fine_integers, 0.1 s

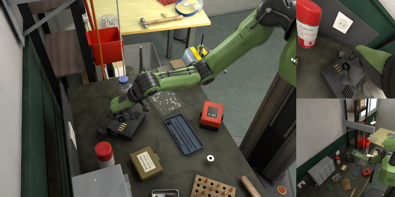R 583 -355 843, -1 -1 -100, 81 -59 -1, 14, tips 17 26 107, 17 66 108, 6 45 63, -10 43 56. Camera 852 206 1678, -38 -54 -75, -81 58 0
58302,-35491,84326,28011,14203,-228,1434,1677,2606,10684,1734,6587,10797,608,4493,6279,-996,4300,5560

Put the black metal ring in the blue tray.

53962,-32571,85114,27717,14981,-783,0,1690,3032,10465,1851,5858,10541,607,4495,6271,-994,4303,5552
